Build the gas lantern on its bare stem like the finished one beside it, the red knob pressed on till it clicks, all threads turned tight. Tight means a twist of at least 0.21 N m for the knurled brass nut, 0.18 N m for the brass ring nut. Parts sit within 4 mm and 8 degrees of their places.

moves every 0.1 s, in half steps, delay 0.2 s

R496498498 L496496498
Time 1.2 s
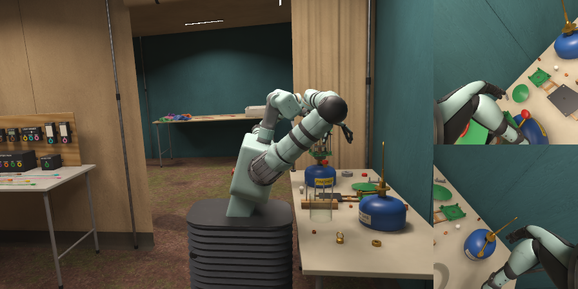C510 R617565591500600500599500487081t513490603i518589604m503590605e587525520 L623573700500600500401500514081t513510603i518411604m503410605e554573740

hold
R497502500504498502500
R498508501507496507500 L499496498
R498514504512494514500
R496520505517494517500
R493524507524492520500e519540475
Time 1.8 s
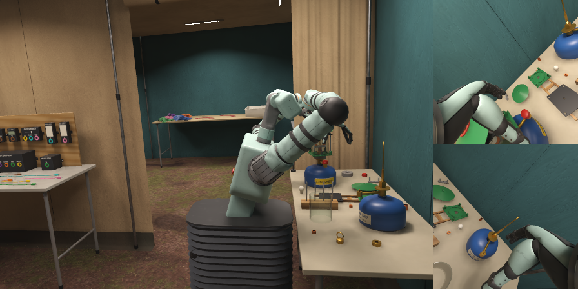C510 R616567592496600504599505489081t513490603i518589604m503590605e590528518 L623573700500600500401500514081t513510603i518411604m503410605e554573740

R492526510530490525500e519550465
R491524511535492529500e523562462
R488522511543494534500e519572457
R488518511550496536500e514580454
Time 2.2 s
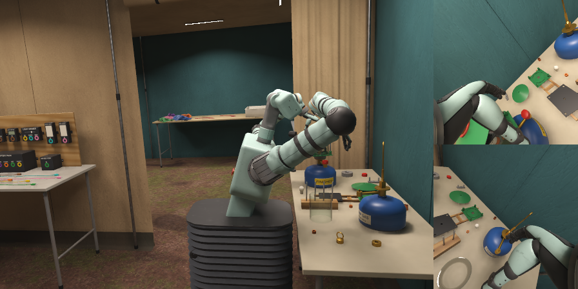C510 R615573595478595522597523498081t513490603i518589604m503590605e594539511 L624573700500600500401500514081t513510603i518411604m503410605e554573740

R490510507553498538500e506586449
R493500500559504539500e497592446
R500490493563510541500
R507482485569516542500 L496496498
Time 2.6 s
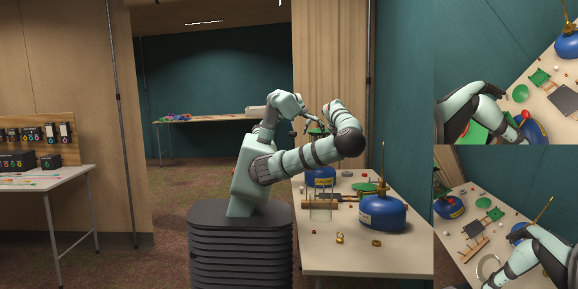C510 R612576598453570553587547514081t513490603i518589604m503590605e595557500 L624573700500600500401500514081t513510603i518411604m503410605e554574740

R518476473570522544500e460596443
R531470457571528546500e447588444
R543470439571536546500e435586448
R554474421570544544500e425578452
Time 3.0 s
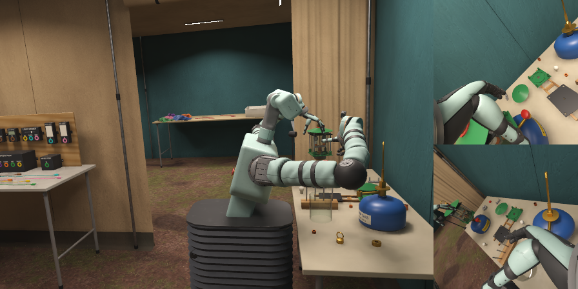C510 R615570595449517584572562532081t513490603i518589604m503590605e587577487 L624573700500600500401500514081t513510603i518411604m503410605e554573740

R560480404567548544500e416566456
R563494388562552544500e412554461
R566506374558556545500e408540466
R562520364554558543500e408528474
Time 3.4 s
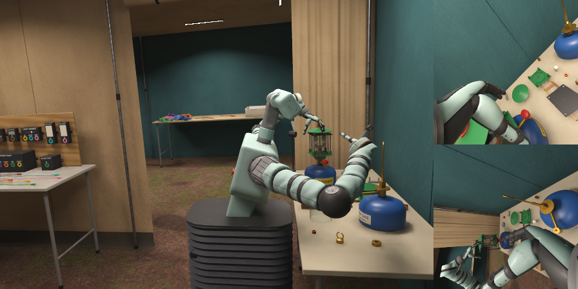C510 R629563577484458589563565542081t513490603i518589604m503590605e568591477 L623573700500600500401500514081t513510603i518411604m503410605e554573740

R553532359549560542500
R540544358543562541500
R529554360537560540500
R517560367531558537500
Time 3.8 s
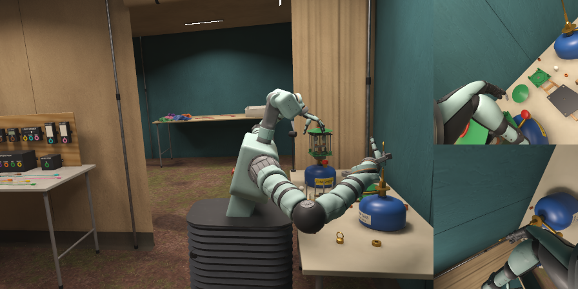C510 R644568545538431562559570541081t513490603i518589604m503590605e548595472 L623573700500600500401500514081t513510603i518411604m503410605e554573740

R504564373527556535500e439474493
R495564384521554534500e448472495
R486562395517550532500e457472498
R478558408513544530500e463470499
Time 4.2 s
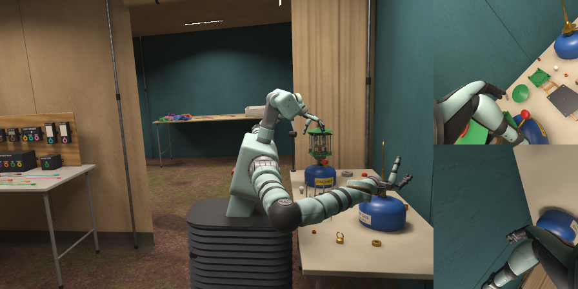C510 R648582515576438521554578532081t513490603i518589604m503590605e534589471 L623573700500600500401500514081t513510603i518411604m503410605e554574740

R473554423511540526500e473470499
R473548436509536523500
R474540445507530520500
R475532457504524517500
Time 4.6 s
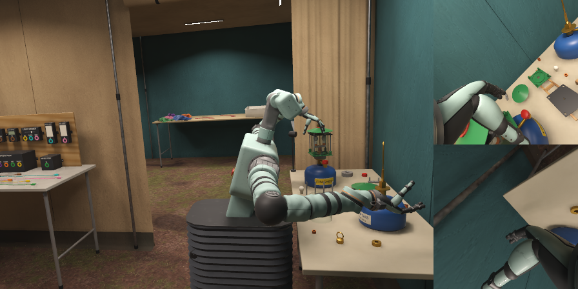C510 R644596495589456490546586523081t513490603i518589604m503590605e527583471 L623573700500600500401500514081t513510603i518411604m503410605e554573740

R478522469502518513500
R485514479501514509500
R491508487502508506500
R494502495
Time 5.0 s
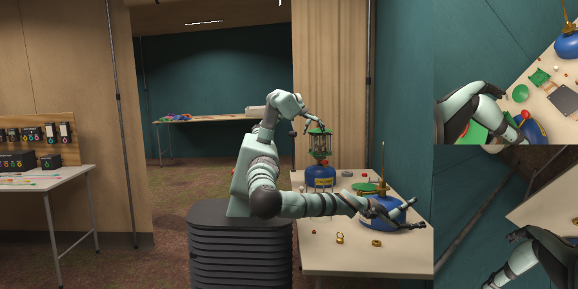C510 R640604485591467474538590519081t513490603i518589604m503590605e525580471 L623573700500600500401500514081t513510603i518411604m503410605e554573740

hold
hold
hold
hold
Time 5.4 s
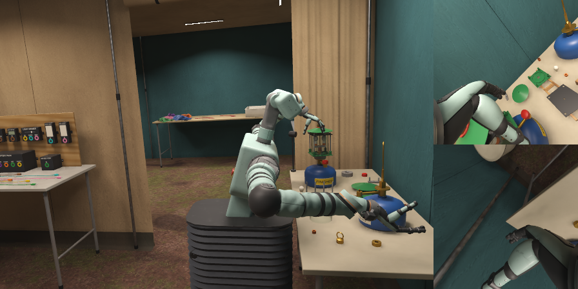C510 R639605484591469471537591518081t513490603i518589604m503590605e524580471 L623573700500600500401500514081t513510603i518411604m503410605e554573740

hold
R496494501
R496492501
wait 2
R489484488t500501500i500499500m500499500 L495478506t500499500i500501500m500501500
R480472475502502499500t500506501i500494501m500493500 L490458517499498498500t500496501i500503501
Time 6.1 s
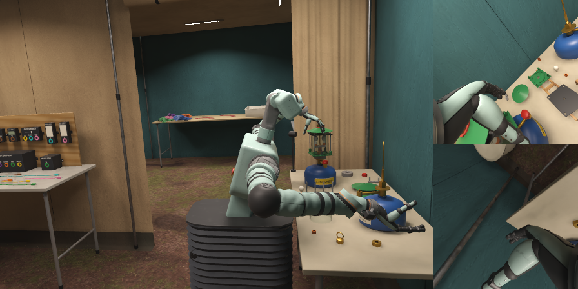C510 R639604484591469471537591518081t513490603i518589604m503590605e524579471 L623573700500600500401500514081t513510603i518411604m503410605e554573740

R473472465512510496500t500511501i500489501m500488500 L476452543492488499500t500479504i500513503m500508501
R470478460527520493500t500515501i500486501m500488500 L467456572484476499500t500498501i500502501m500503500
R467484460538526491500t500513500i500488500m500488500 L467466596478466496500
R469488458542528490500t500512500i500489500m500488500 L469476609472458495500t500508498
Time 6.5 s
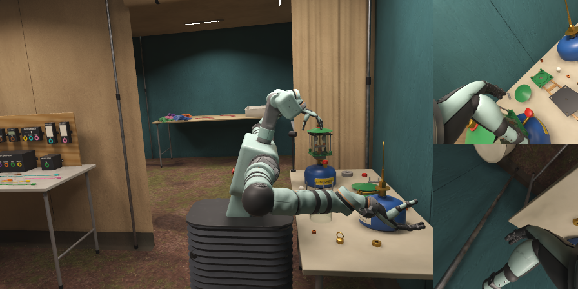C510 R635600478588470465540589523070t513498604i518580605m503581605e517580472 L620565707501600495400501507071t513500606i518418606m503415606e551573740

R470490457542530490500t500512500i500489500m500488500 L463486611472454495500
R470492460541530489500t500503500i500493500 L455494607475454496500
R468494461542530487500t501513498i500493499m500497499 L439506594477454494500
R467492462542530487500t500501500i500498500m500498500 L426518579479456495500e441544492
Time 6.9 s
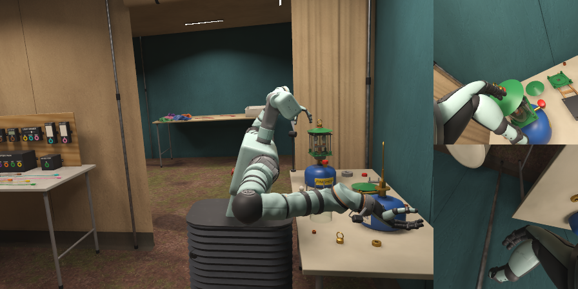C510 R628598468576479438552576539041t513513605i518566606m504567605e511587474 L613561729509597476403503475079t513506604i518415606m503414605e541579741

R466490465542528487500t500503500i500497500m500496500 L429522562484462494500
R466492468544528489500t500511498i500491498m500495499 L440522544488472496500
R464490469542528487500t502530490i499479494m500489497 L459514526493484497500
R462490470542528487500t500503500i500498500m500498500 L476506514497492500500
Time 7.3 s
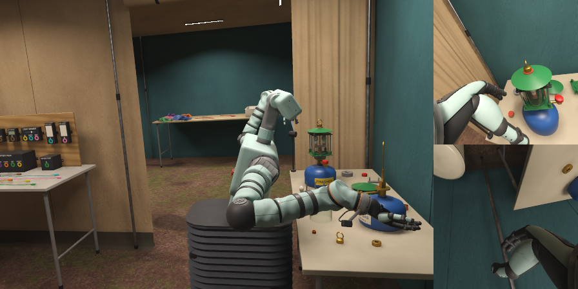C510 R620598459559497419568555548032t513517604i518561605m504562605e507592476 L599565745522592467415501447080t513507604i518415606m503414605e529587738

R460492474544528486500t499490502i500508502m500502501 L487502506498496501500
R460490477543528485500 L494500502
R456488479541528486500
R455490480541528486500
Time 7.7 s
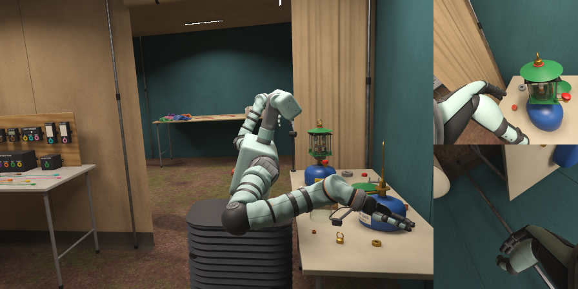C510 R611597453541521412583531546021t513524603i517557605m504559605e504595477 L595567748525591465418500442080t513507604i518415606m503414605e526589738

R454490483543528485500
R452490487543528485500
R452490490541526486500
R450490491540526484500
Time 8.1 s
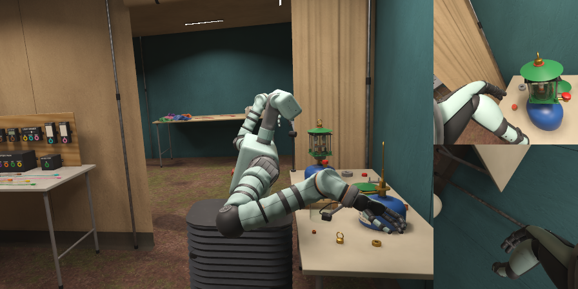C510 R601596449527547416594507534029t512519604i517560605m504560605e499597480 L595567748524591465418500442080t513507604i518415606m503414605e526589738

R448490492542528483500
R448490495542528483500
R444492497542528483500
R444494500542528483500
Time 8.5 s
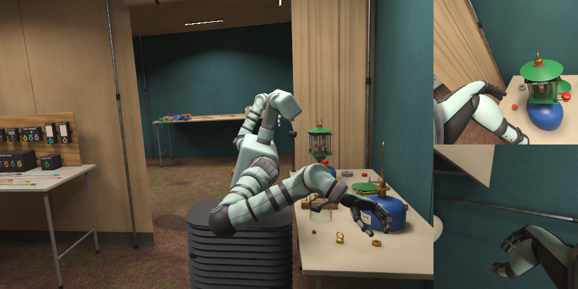C510 R590595448518569430598487513030t512518604i517560605m504560605e493598483 L595567748524591465418500442080t513507604i518415606m503414605e526589738

R442494501541528481500
R440496505541528481500
R438496509541528481500
R438496512541526481500
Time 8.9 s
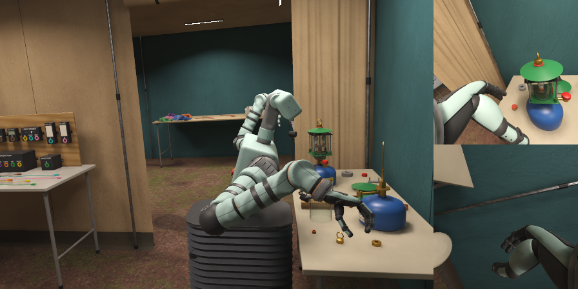C510 R577595449516586452595474485030t512518604i517560605m504560605e485598489 L595567748524591465418500442080t513507604i518415606m503414605e526589738

R435498516541526481500
R432500518540528480500
R427500521538528481500e454506556
R426500523536526482500e456510562
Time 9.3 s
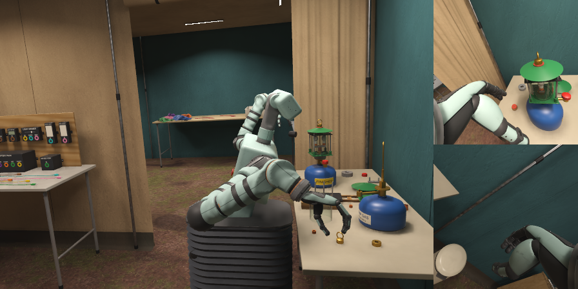C510 R563595453522595477585469457030t512518604i517560605m504560605e475598499 L595567748524591465418500442080t513507604i518415606m503414605e526589738

R433502520532522483500
R448504517525518487500
R462502512517512493500
R475506506509506496500
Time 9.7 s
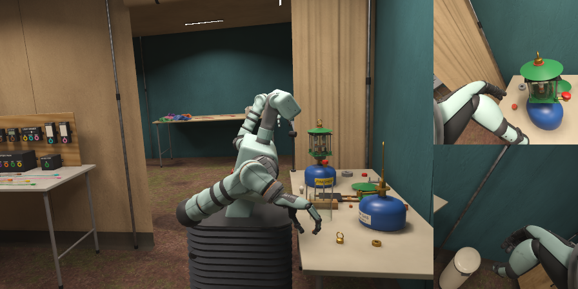C510 R549596458533594496570472435030t512518604i517560605m504560605e466600512 L594567748524591465418500442080t513507604i518415606m503414605e526589738

R487502502
R496500501502502499500
hold
hold
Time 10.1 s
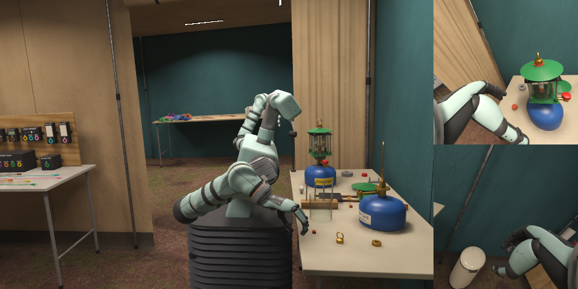C510 R544597460536593500567474430030t512518604i517560605m504560605e465600516 L594567748524591465418500442080t513507604i518415606m503414605e526589738

hold
hold
R499498498 L497494500
R500500497
hold
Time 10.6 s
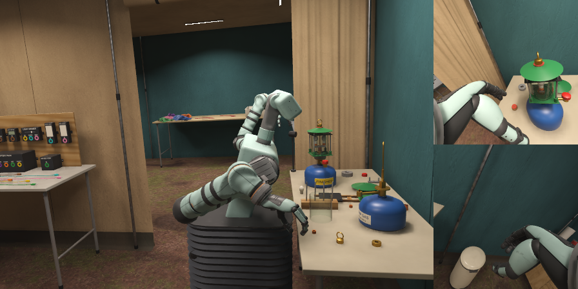C510 R544597460536593500566475429030t512518604i517560605m504560605e465600516 L594567748524591465418500442080t513507604i518415606m503414605e526589738

hold
hold
R497492500e491480504 L497490500e478482496
R496478501e473434514 L493476500500500497500e436440486
R493462500e463396516 L490460500e416404481
